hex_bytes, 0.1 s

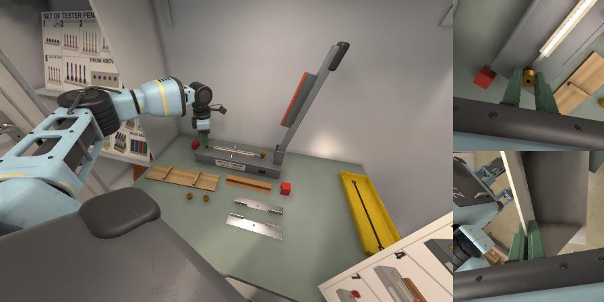R 399 206 -72, -47 87 -16, 82 50 28, 3. L -91 392 551, 2 100 1, 13 1 -99, 19. Base. Head 37 39. Camera 486, 0 63 78, 100 0 0

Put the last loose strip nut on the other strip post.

800800800800800800FF3800800800800800800FFF800800800800800
